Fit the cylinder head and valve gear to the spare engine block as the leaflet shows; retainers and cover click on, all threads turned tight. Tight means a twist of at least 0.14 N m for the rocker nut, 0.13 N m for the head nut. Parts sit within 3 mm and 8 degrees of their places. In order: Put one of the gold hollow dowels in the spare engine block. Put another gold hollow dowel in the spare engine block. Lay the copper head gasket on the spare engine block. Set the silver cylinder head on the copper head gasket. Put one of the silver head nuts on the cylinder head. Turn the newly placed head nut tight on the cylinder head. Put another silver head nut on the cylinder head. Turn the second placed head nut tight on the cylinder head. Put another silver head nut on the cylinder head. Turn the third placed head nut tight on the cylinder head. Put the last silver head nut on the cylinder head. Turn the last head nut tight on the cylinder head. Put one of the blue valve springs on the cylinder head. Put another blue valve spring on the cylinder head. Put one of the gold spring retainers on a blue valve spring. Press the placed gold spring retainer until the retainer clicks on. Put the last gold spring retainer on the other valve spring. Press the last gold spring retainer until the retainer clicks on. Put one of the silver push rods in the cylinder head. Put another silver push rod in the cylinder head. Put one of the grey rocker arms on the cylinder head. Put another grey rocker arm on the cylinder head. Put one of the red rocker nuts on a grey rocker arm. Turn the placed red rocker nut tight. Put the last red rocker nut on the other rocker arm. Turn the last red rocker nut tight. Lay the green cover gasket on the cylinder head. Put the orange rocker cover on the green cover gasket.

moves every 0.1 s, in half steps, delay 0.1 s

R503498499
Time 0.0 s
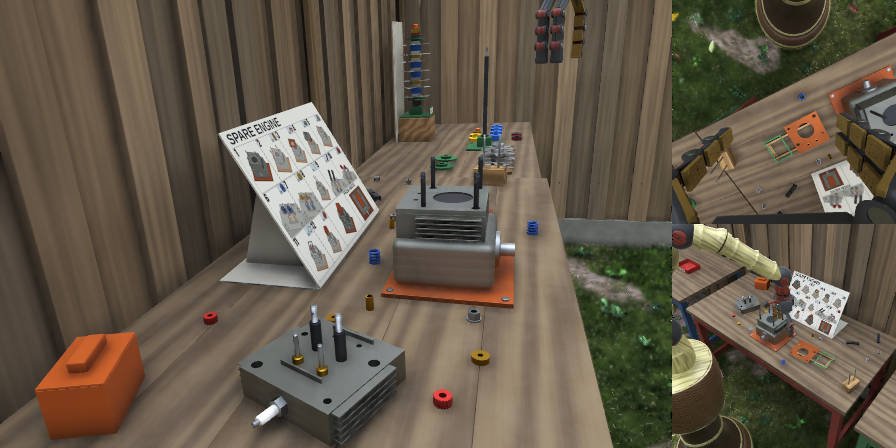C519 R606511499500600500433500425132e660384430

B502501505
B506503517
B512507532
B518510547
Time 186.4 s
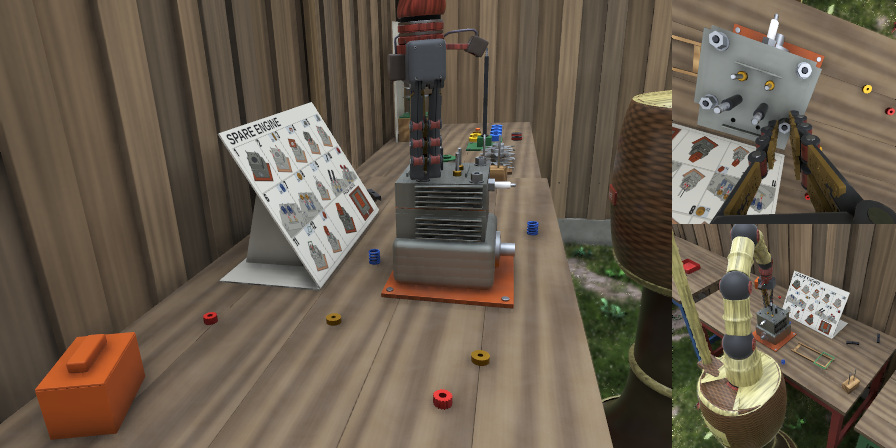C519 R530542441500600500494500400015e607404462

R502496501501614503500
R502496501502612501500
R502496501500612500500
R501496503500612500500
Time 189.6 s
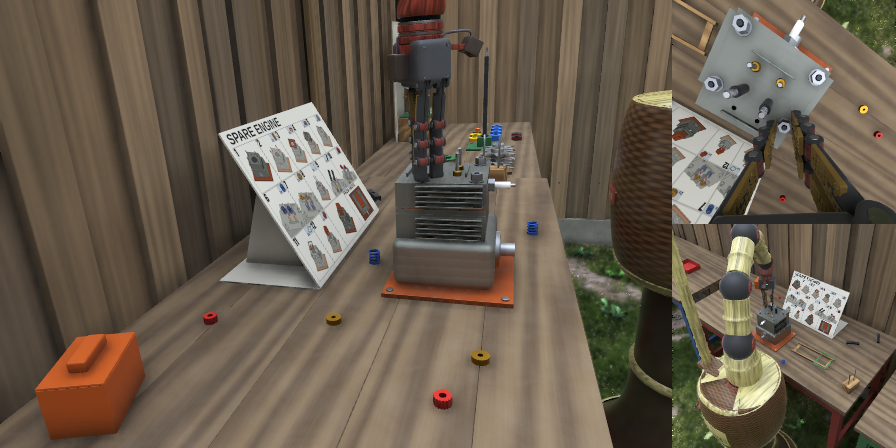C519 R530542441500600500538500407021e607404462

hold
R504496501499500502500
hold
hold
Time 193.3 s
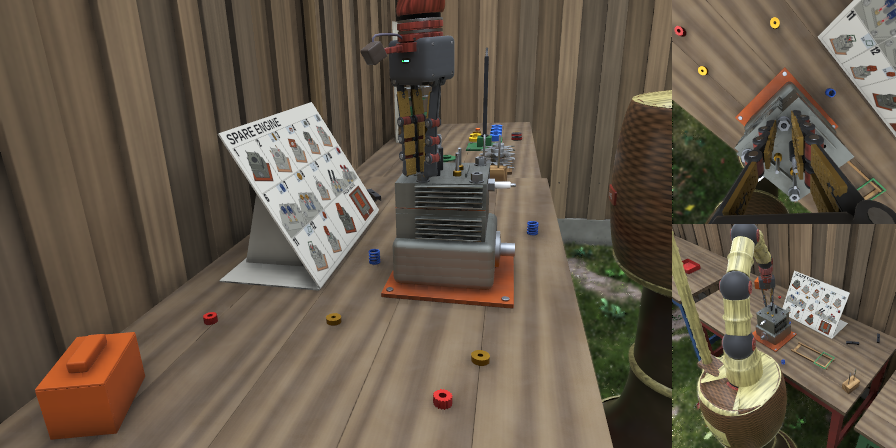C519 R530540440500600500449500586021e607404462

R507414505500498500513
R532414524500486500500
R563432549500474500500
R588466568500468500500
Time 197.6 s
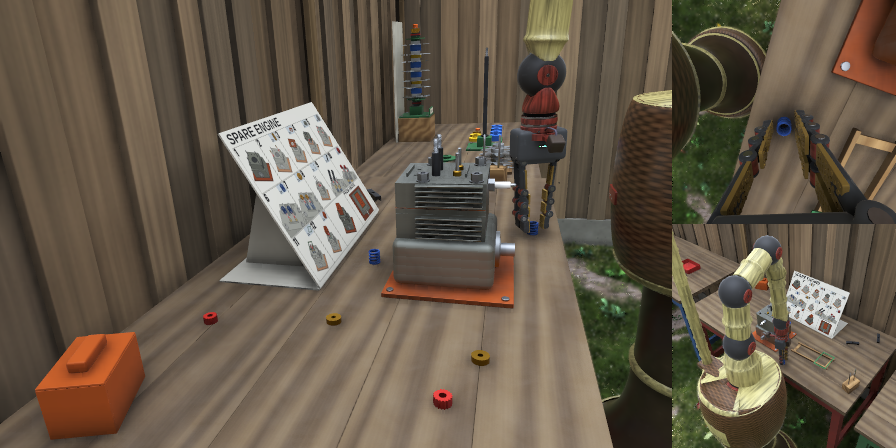C519 R592585489500600500400500494027e612414487

hold
hold
hold
R502498501500500500495
hold
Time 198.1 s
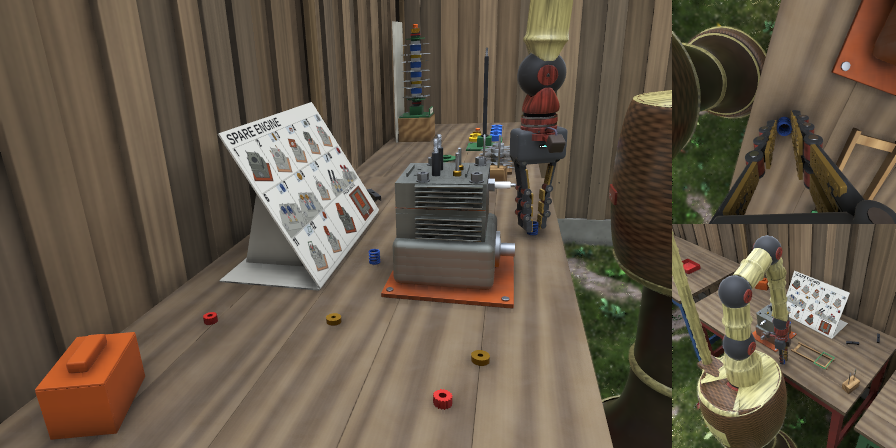C519 R592585489500600500400500494020e612414487

hold
hold
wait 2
R502484501499498502500
R502468501499494502500
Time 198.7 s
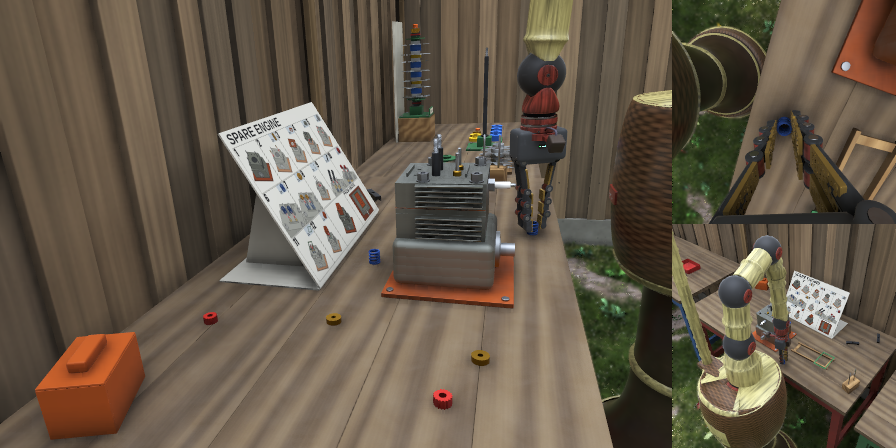C519 R592585489500600500400500494020e612414487

R498442499500484500500
R495420496501472498500
R481398487500462500500
R470388476498456499500
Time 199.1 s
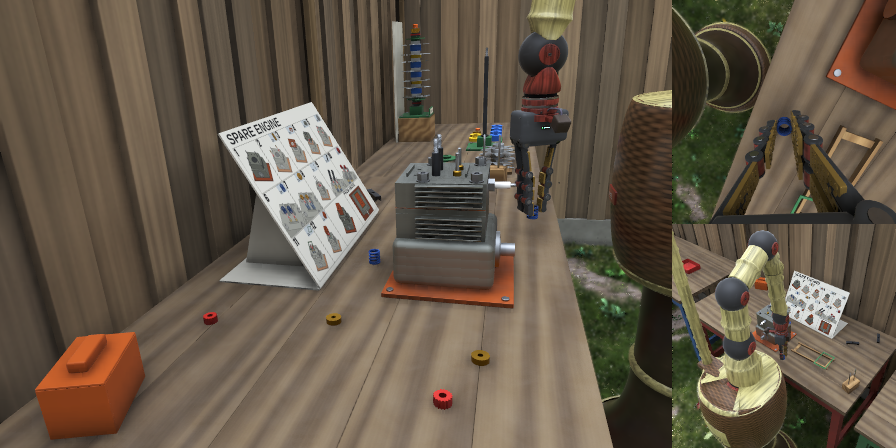C519 R591574488499600500402500483020e620404485

R459388468499454497500
R448394462501454498500
R437402456500452500500
R431410449498452499500
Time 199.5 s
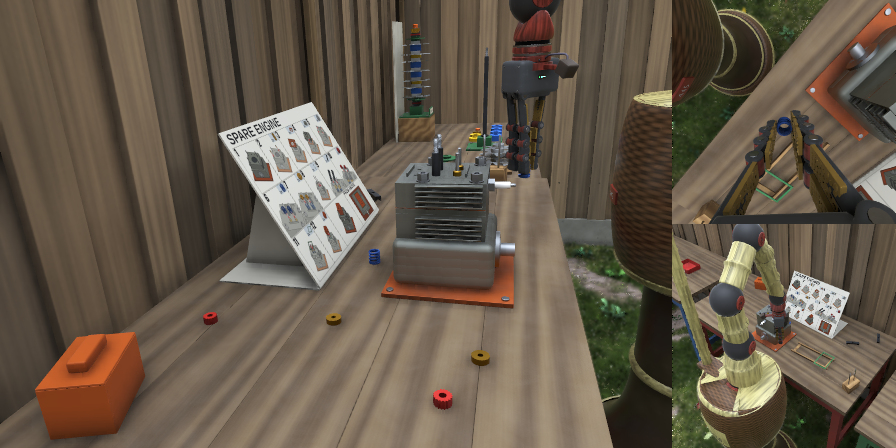C519 R581548480499600501415500448020e637389479

R424416445498452499500
R419422441498452499500
R416428438498454499500
R417438436498454499500
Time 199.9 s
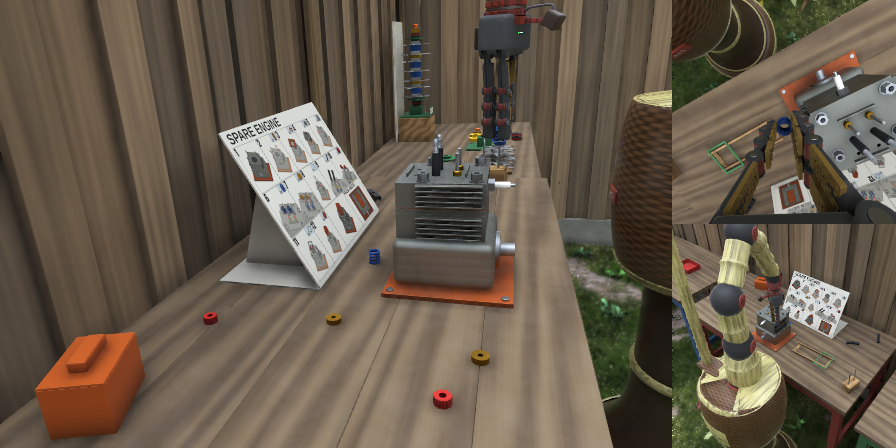C519 R564531468500600500439500421020e636386475

R422462440500458500500
R432490447499462502500
R459514468497472501500
R485526488497482501500
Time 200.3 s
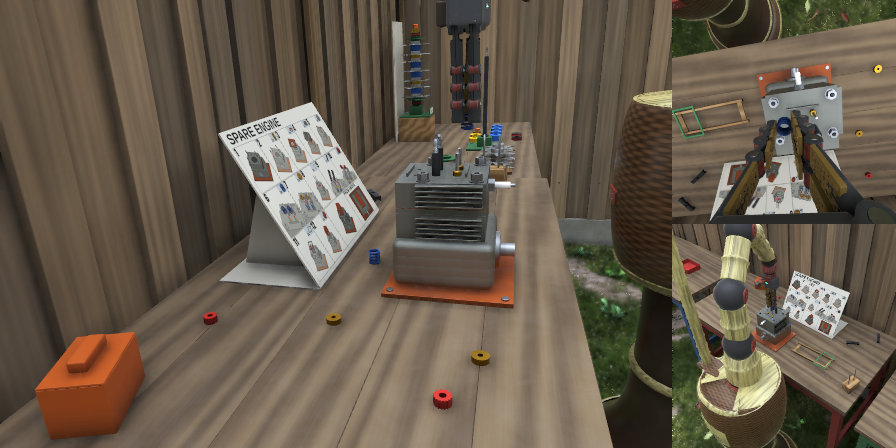C519 R548526455501600501465501406020e627390470

R500522500
R503512503
R504504501
hold
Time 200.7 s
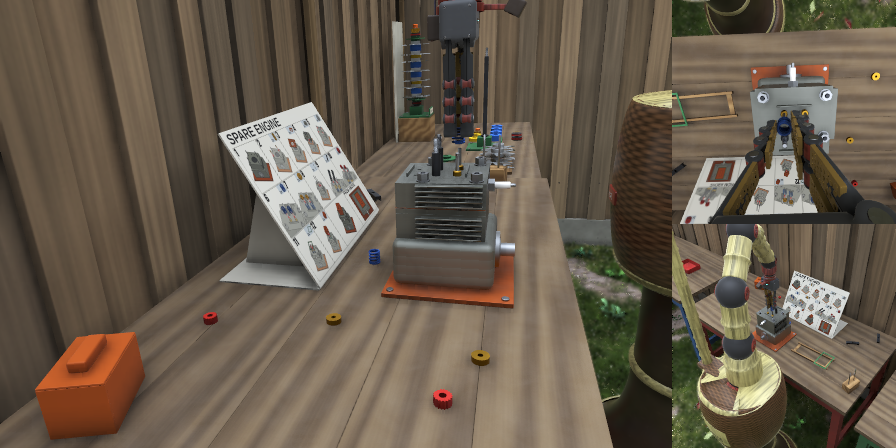C519 R547530455500600500470500405020e625391470

R502498501
hold
hold
hold
R504496501
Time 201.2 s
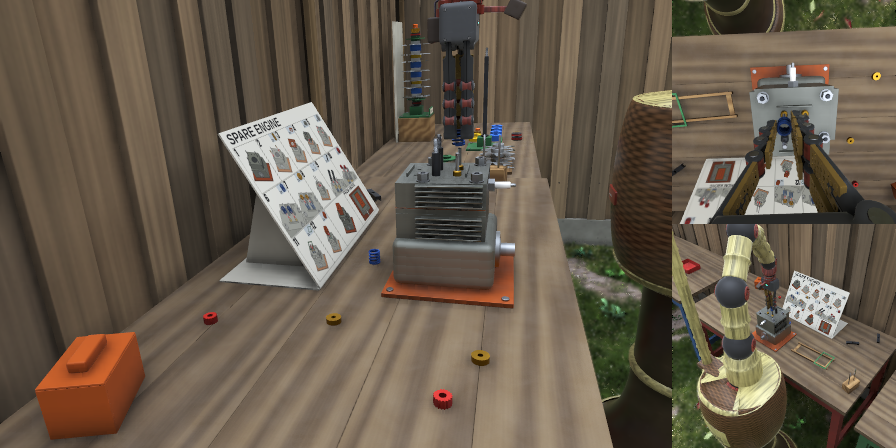C519 R547530454500600500470500405020e624391470

R504496501
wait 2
R504502501
R504508501
R504512501
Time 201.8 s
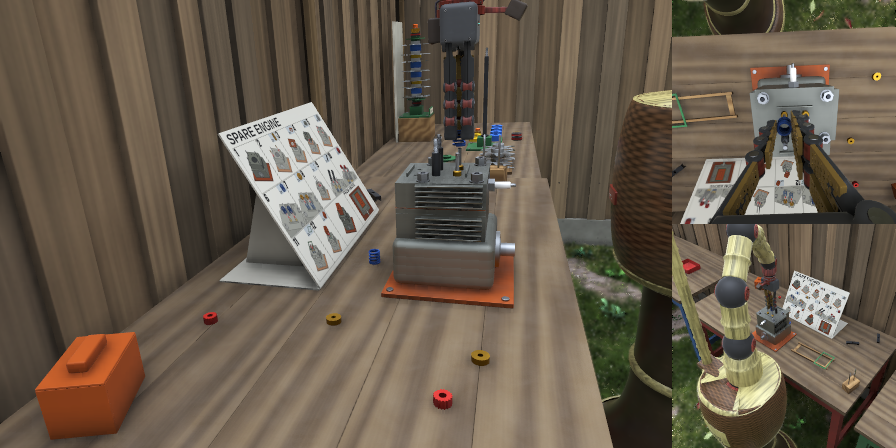C519 R547531455500600500469500405020e624391470

R504512501
R504520501
R504528501
R501526503
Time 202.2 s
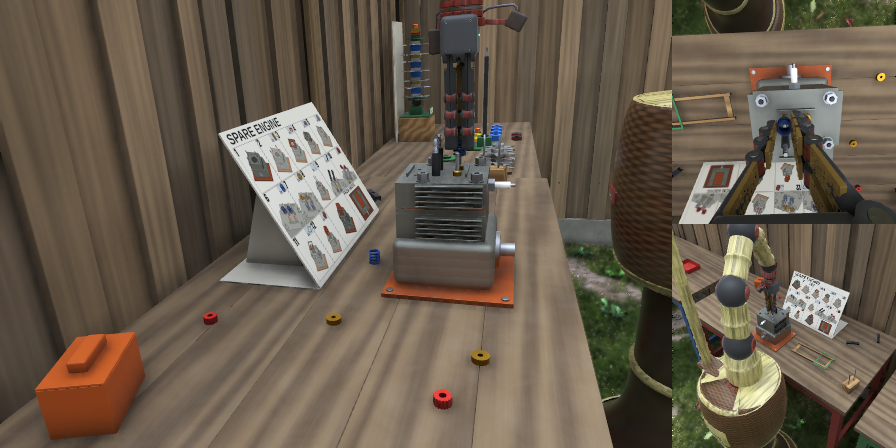C519 R548537454500600500469500405020e621394469

R501520503
R504514501
R504510501
R504504501
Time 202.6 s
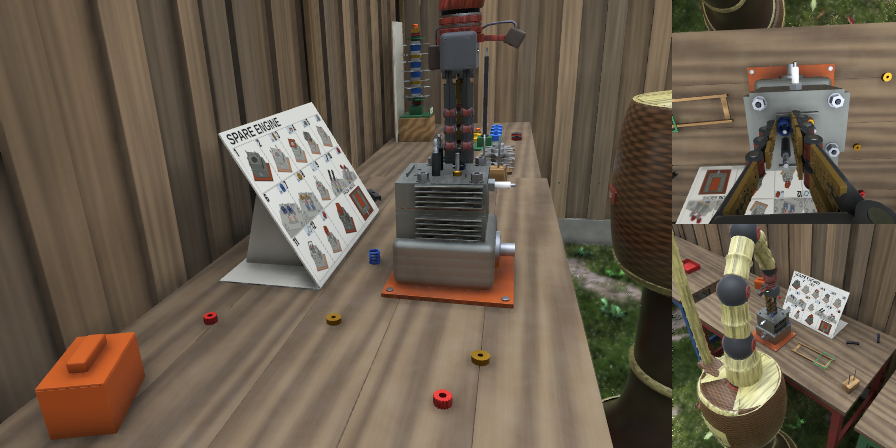C519 R547541455500600500469500405020e619396469

hold
hold
R504500501500500500510
R504500501500500500507
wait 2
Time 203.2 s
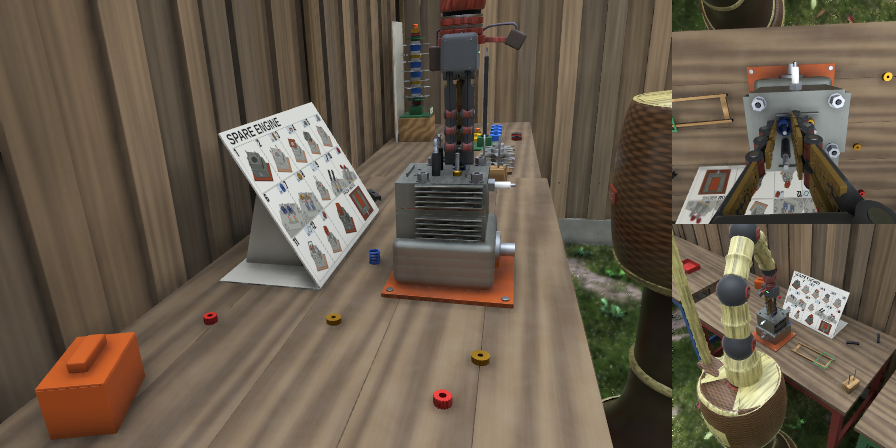C519 R547541455500600500469500405020e619396469

hold
hold
hold
hold
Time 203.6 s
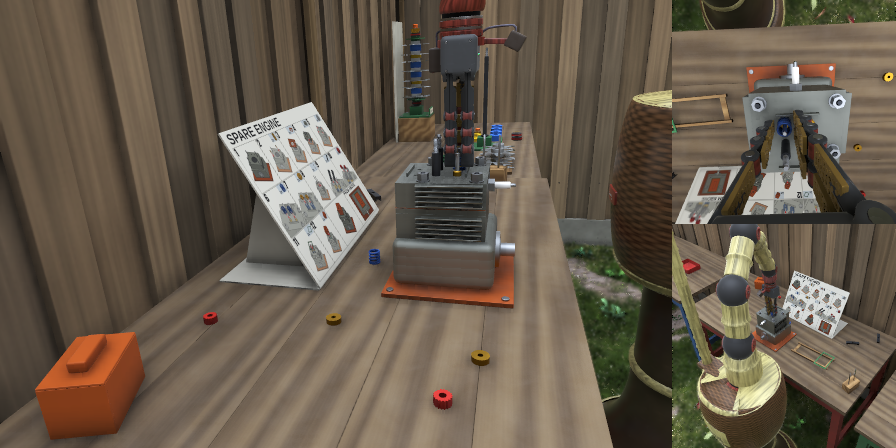C519 R547541455500600500469500405027e619396469

hold
hold
R502484501
R502466501500498500500
R502436501500496500500
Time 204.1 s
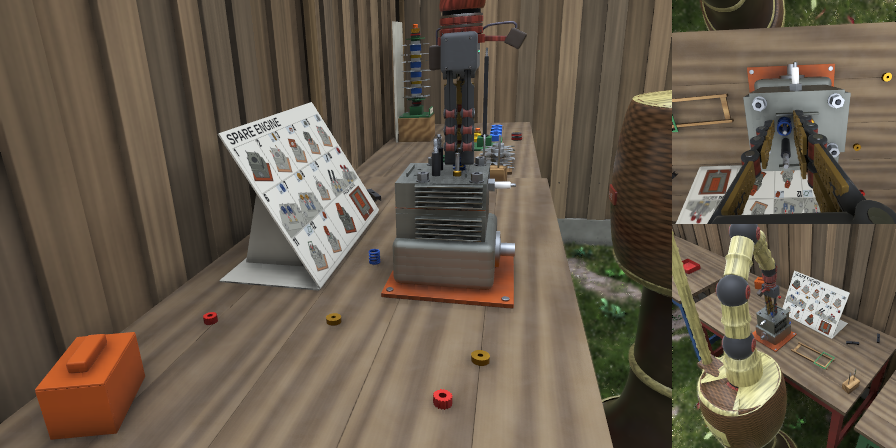C519 R547540455500600500470500405027e619395469

R494416504500488500507
R460416515500466500500
R422436527500444500500
R396476534501434498500
